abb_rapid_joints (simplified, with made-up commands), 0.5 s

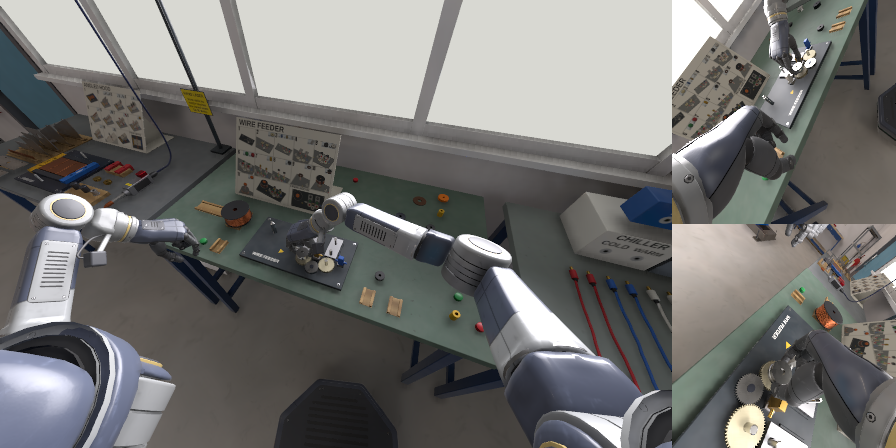R joints 0 65 -81 59 83 -52 -31, 497 153 49, 0 0 -100, 13 99 0, 20, tips 15 23 124, 15 71 125, 6 45 63, -10 42 56, -22 42 51. L joints 88 57 -62 83 86 -95 -64, 402 439 132, 0 0 -100, -62 78 0, 11, tips 14 -28 124, 15 -66 125, 6 -43 74, -10 -40 66, -21 -40 59. Torso joints 631. Base. Head 6 49. Camera 112 10 640, 65 6 -75, 10 -100 0
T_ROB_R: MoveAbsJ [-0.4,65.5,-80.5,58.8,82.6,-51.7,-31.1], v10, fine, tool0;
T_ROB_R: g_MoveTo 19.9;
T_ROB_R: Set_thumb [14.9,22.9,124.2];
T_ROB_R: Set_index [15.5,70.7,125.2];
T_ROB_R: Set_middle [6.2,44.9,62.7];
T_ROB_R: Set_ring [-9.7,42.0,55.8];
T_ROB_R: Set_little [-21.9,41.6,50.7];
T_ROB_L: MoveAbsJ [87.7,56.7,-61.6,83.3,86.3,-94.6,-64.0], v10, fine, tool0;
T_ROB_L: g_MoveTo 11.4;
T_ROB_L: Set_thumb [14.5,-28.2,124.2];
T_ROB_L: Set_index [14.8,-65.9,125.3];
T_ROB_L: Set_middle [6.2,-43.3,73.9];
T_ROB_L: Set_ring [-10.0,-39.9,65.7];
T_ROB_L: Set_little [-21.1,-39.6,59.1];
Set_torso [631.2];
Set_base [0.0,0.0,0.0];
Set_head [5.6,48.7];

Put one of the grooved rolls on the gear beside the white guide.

T_ROB_R: MoveAbsJ [-0.8,64.3,-80.4,57.5,82.3,-50.8,-32.4], v30, fine, tool0;
T_ROB_R: g_MoveTo 20.8;
T_ROB_R: Set_thumb [15.2,21.2,124.3];
T_ROB_R: Set_index [15.5,72.5,125.2];
T_ROB_R: Set_middle [6.2,44.9,62.6];
T_ROB_R: Set_ring [-9.7,42.1,55.8];
T_ROB_R: Set_little [-21.6,41.6,50.6];
T_ROB_L: g_MoveTo 11.5;
T_ROB_L: Set_thumb [14.6,-28.0,124.2];
T_ROB_L: Set_index [14.6,-65.6,125.2];
T_ROB_L: Set_middle [5.7,-43.5,73.6];
T_ROB_L: Set_ring [-10.0,-40.0,65.1];
T_ROB_L: Set_little [-20.9,-39.6,59.1];
Set_head [5.5,48.7];
